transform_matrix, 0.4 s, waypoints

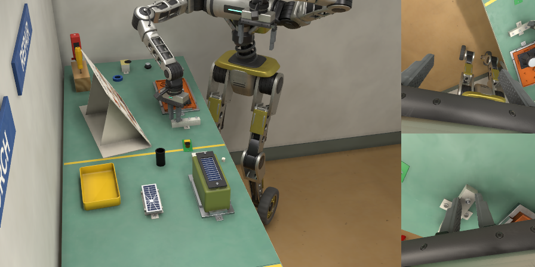R 463 -98 40, 0 0 -100, -8 -100 0, 24. L 356 191 386, 0 0 -100, 0 -100 0, 110. Base. Camera 1948 805 1090, -74 -39 -54, -47 88 1
right matrix: 0.997 -0.076 -0.004 0.463 -0.076 -0.997 0.000 -0.098 -0.004 0.001 -1.000 0.040; gripper: 0.024
left matrix: 1.000 0.002 0.000 0.356 0.002 -1.000 -0.001 0.191 0.000 0.001 -1.000 0.386; gripper: 0.110
base: 0.000 0.000 0.000

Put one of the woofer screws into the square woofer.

right matrix: 0.997 -0.076 -0.002 0.463 -0.076 -0.997 0.000 -0.099 -0.002 0.000 -1.000 0.039; gripper: 0.017
